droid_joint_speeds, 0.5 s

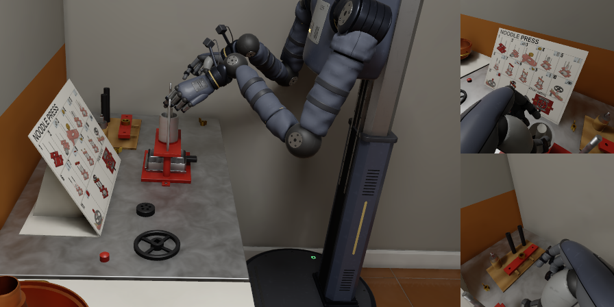R joints 4 24 -36 134 -26 -96 112, 464 -173 246, 61 28 -74, 43 -90 0, 37, tips 15 11 125, 15 82 126, 6 43 74, -9 40 65, -21 39 59. L joints 16 7 -48 112 -26 -84 106, 520 -6 221, 48 -47 -74, -70 -71 -1, 18, tips 15 -24 124, 15 -70 125, 6 -43 74, -10 -40 66, -22 -39 59. Torso joints 783. Base. Camera 525 1421 738, -12 -90 -42, -99 9 9

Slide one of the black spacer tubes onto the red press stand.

[0.23, 0.02, 0.26, -0.59, 0.20, 0.31, 0.12, 0.71, 0.001, 0.007, 0.000, 0.001, -0.009, -0.001, 0.000, 0.000, 0.002, 0.000, 0.000, 0.000, 0.000, 0.000, 0.000, -0.31, 0.22, -0.18, 0.58, -0.20, -0.26, 0.02, 0.81, 0.000, 0.000, 0.000, 0.000, 0.000, 0.000, 0.000, 0.000, 0.000, 0.000, 0.000, 0.000, 0.000, 0.000, 0.000, 0.000, 0.000, 0.000, 0.000]
